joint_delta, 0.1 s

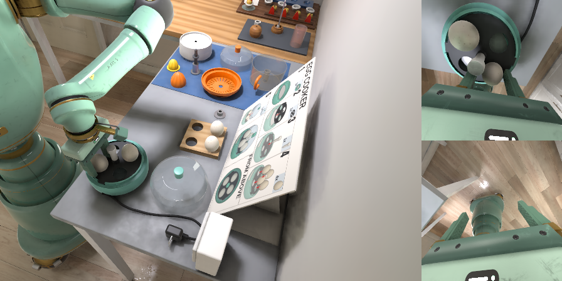R joints 106 38 -111 123 -118 88 -122, 385 -144 956, 0 0 -100, 0 -100 0, 110. L joints 98 43 -106 119 110 -91 132, 404 171 932, 0 1 -100, 48 -88 -1, 54. Torso joints 337. Base. Camera 850 106 1517, -43 45 -78, 66 74 7

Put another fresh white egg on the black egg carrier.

R500500500501500500501500 L531503505509538483505500 B500500500
